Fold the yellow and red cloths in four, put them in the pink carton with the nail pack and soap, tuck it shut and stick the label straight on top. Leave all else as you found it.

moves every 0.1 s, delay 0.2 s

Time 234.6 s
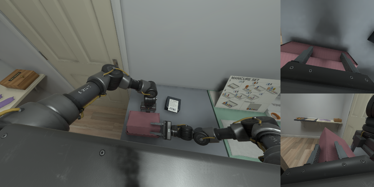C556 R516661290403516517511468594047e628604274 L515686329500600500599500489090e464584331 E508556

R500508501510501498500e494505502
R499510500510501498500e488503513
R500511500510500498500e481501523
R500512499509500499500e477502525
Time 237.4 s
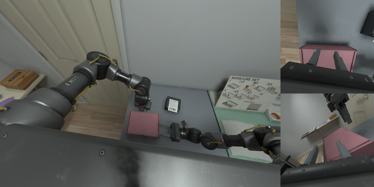C556 R534665291403512522525532591059e636602262 L504667327508598516595498468044e448572338 E508556

R548494525474512510500e513489483 L473492490511514496500
R544495527473513510500
R539498528471514510500
R537500528469515511500
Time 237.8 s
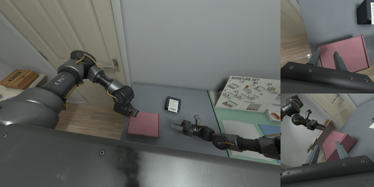C556 R555661300406509534531566569045e644597253 L488662321523592533583500444044e432572339 E508556

R533501529469515512500
R531502530469515512500
R531503531468515511500
R530503529470514510500 L499500500
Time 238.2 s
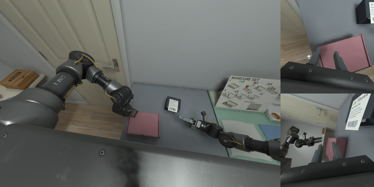C556 R569661311413513547529591530029e646594248 L488662321523592533582500443044e430572339 E508556

R520501519481510507500
R508501507
R501500500499501500500
hold
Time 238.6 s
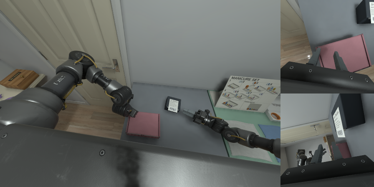C556 R580662322420521556517598489029e648592247 L488662321523592533582500443044e431572339 E508556

hold
R498518500
R497536501500501500500
R496545501
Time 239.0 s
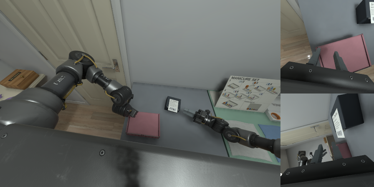C556 R581662322420521556517598487029e648592247 L488662321523592533582500443044e431572339 E508556

R495542503500501500500
R489527507501501500500
R483513511
R479504515e489507514
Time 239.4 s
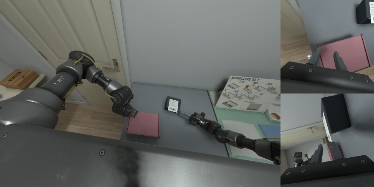C556 R579677323421521557517598487029e639604249 L488662321523592533582500443044e431572339 E508556

R479502515e491504515
R486501510
hold
hold
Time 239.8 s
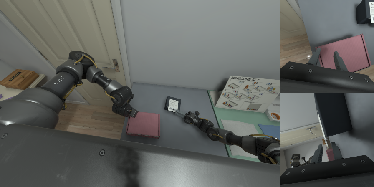C556 R572681328421520558517598488029e634609254 L488662321523592533582500443044e431572339 E508556

R500499499500500500470
R500499500
hold
hold
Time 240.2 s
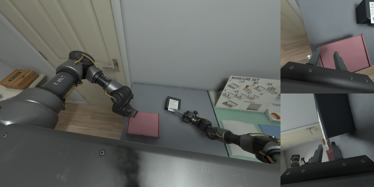C556 R571681329421521558517598488029e633609255 L488662321523592533582500443044e431572339 E508556

hold
hold
hold
hold
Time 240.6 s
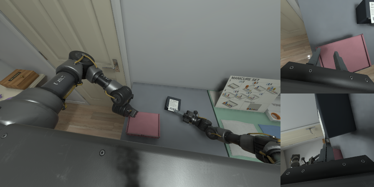C556 R571681329421520558517598488000e634609255 L488662321523592533582500443044e431572339 E508556

hold
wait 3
R500494498
R500486497
R500481496499501499500
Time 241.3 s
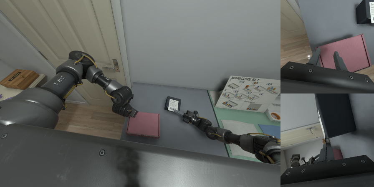C556 R571681329421520558517598489000e634609255 L488662321523592533582500443044e431572339 E508556

R499479496
R498479494499500500500
R498478492
R496476489
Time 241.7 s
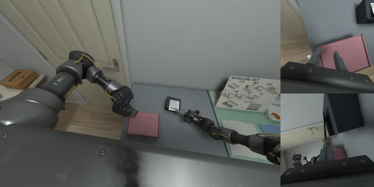C556 R570673328422521558517598487000e638604254 L488662321523592533582500443044e431572339 E508556

R495474485
R494472481
R494473481
R495482488
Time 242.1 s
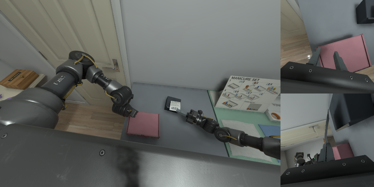C556 R569663323422522558517598487000e644597250 L488662321523592533582500443044e431572339 E508556

R498493496
hold
hold
hold
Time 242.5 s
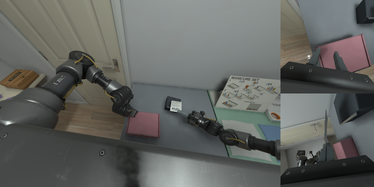C556 R567657319421522558517598487000e648592247 L488662321523592533582500443044e431572339 E508556

R477501495500497500500
R454502491500494500500e489513516
R441503489500493500500e484519520
R441504490501493500500e482520520
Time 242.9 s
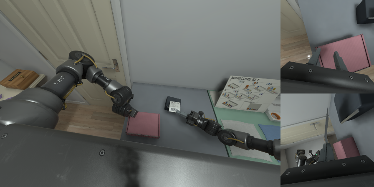C556 R562658318420521556517598487000e647593248 L488662321523592533582500443044e430572339 E508556

R442505489500493500500e479522520
R442504488500492500500
R447505487500493500500
R450506486500493500500
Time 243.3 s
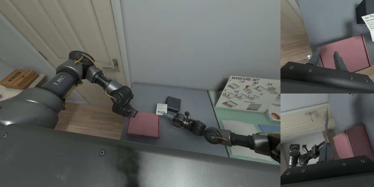C556 R539660313415521548518598489000e640601255 L488662321523592533582500443044e431572339 E508556

R462511483500495500500
R474515480500497500500
R486520476
R494520476 L504500498501500499500
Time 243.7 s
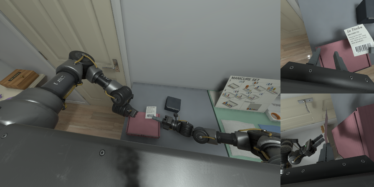C556 R522662308411521541519598491000e631609261 L488662321523592533582500443044e431572339 E508556

R498520477 L519504493504500498500e528507499
R499518480 L536508487507499496500e554515496
R499517481 L548511483508499494500e569520489
R499516483 L550511483508499494500
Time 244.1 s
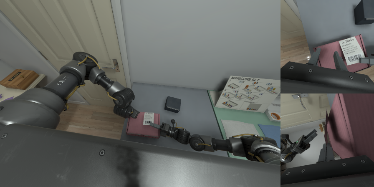C556 R518671298411521540519598491000e628616257 L493664320525590536582500443044e435573339 E508556

R499510489 L544512485508500495500
L536514487507500496500
R499500500 L520519492504500497500
L508521497
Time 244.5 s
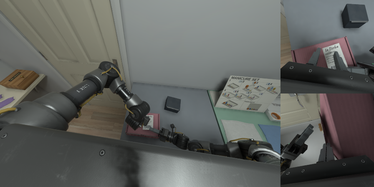C556 R517676293411521540519598491000e624619253 L510668313531584545583500444044e459582333 E508556

L501515501
L499506501500500500500
L500500500
L500499499
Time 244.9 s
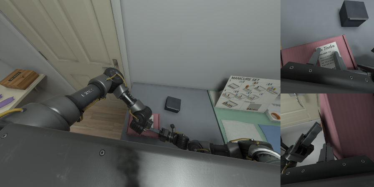C556 R517676292411521540519598491000e625619253 L515675312532582548583500444044e464588329 E508556

hold
hold
L499501500
L500503500
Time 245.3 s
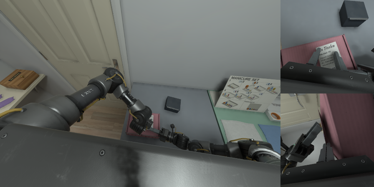C556 R517676293411521540519598491000e625619253 L515675312532582548583500444044e463588329 E508556

L500505500e494506499
L500506500e491508499
L499506500e492506499
L500506500
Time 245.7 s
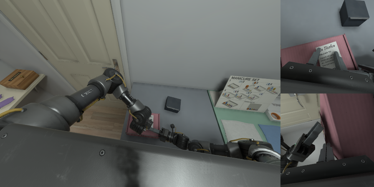C556 R517676293411521540519598491000e625619253 L515676312532582548583500444044e463589329 E508556

L500500500
hold
L499498500
hold
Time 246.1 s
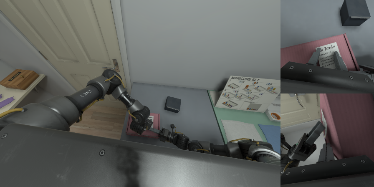C556 R517676293411521540519598491000e625619253 L515677312532582548583500444044e461590329 E508556

hold
hold
hold
L500502500
L500503500
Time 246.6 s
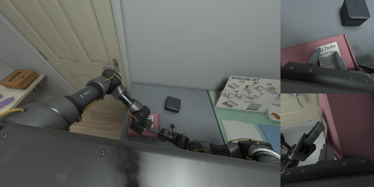C556 R517676293411521540519598491000e625619253 L515677312532582548583500444044e461590329 E508556

hold
hold
hold
R500498500500500500514
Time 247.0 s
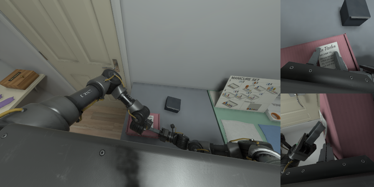C556 R517676293411521540519598491000e625619253 L515677312532582548583500444044e460590329 E508556

R500497500500500500513
R500497500
R500497500
R500496500
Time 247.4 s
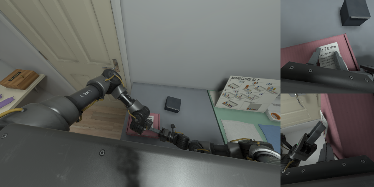C556 R517676293411521541519598491000e625619253 L515677312533582548583500444044e461590329 E508556

R500496498
R505497491
R510498483
R515497479
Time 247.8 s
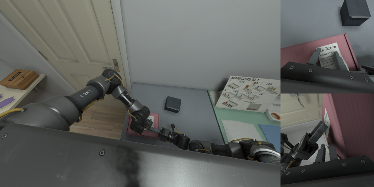C556 R517674292411521541519598491013e626618253 L515678312532582548583500444044e461590329 E508556

R519494479 L500500499
R530487481
R538479485
R528483491 L500500500e484514497
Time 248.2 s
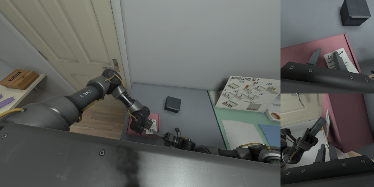C556 R524672284411521540519598491013e631615248 L515678312532582548583500444044e461590329 E508556

Le467528493
R500499500 Le459535489
Le461532486
Le464529484
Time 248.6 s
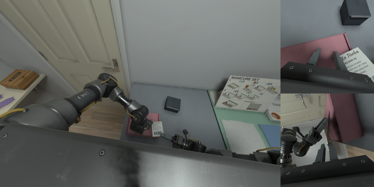C556 R533667281411521540519598491013e639607243 L514678312532582547583500444044e454596328 E508556

Le467525484
Le471521484
Le474518485
R500499499 L500499499e478516486
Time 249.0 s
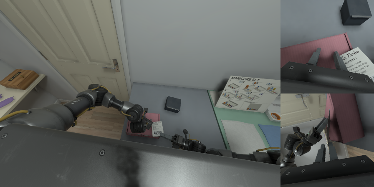C556 R533667281411521540519598491013e639607243 L515678312532582547583500444044e440608321 E508556

R515491496 L499494493e482519481
R533480491 L499488484e486524474
R532481491 L498491480
L499499480
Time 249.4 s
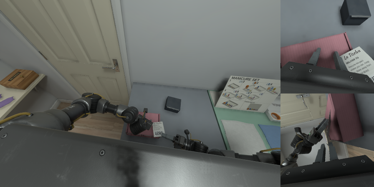C556 R538665280411521540519598491013e641605242 L515677310532582547583500444044e431617313 E508556

L500506487
R499500502 L500510495
L499508501
hold
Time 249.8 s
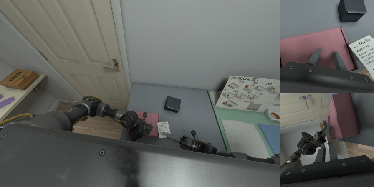C556 R543661279411521540519598491013e646598240 L514676304532582548583500444044e430620311 E508556

hold
L499500498
L499495492
L498488483
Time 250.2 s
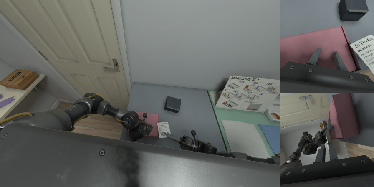C556 R543661278411521540519598491013e646598239 L514678304532582548583500444044e432617313 E508556

L497491477
L496499477
L499507485
L501511494
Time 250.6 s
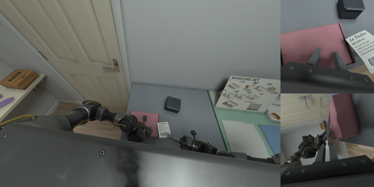C556 R543661278411521540519598491013e646598239 L513675298532582547583500444044e429624305 E508556

L501509500
hold
hold
hold
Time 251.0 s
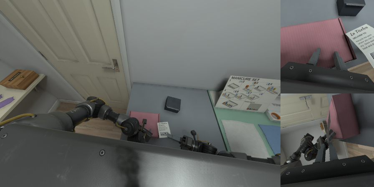C556 R543661278411521540519598491013e646598239 L512679294532582548583500444044e434621309 E508556

hold
hold
hold
hold
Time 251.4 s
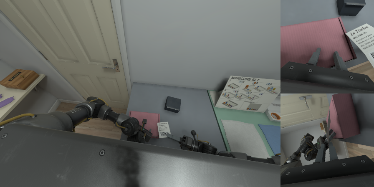C556 R543661278411521540519598491013e646598239 L513679294532582548583500444044e434621309 E508556

hold
R500500500500500500487 L495487504
L488476511
L475474524
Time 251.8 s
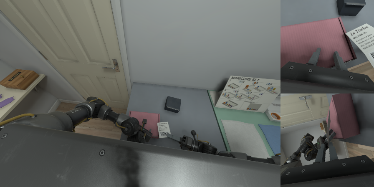C556 R543661278411521540519598491013e646598239 L513678294532582548583500444044e434621309 E508556

L466479534
L464483539
L467485538
R493500508500501500500 L475489528e465512455
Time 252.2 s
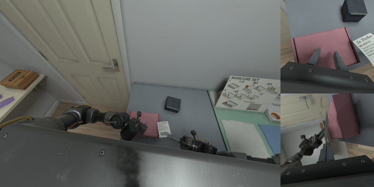C556 R543661279411521540519598491000e646598239 L503669305532582547583500444044e417626300 E508556

R482500519500503500500 L486494513e483510470
R473499528500505500500 L496496504501500500500e495502491
R471500533500505500500
R472501534500505500500e480520521
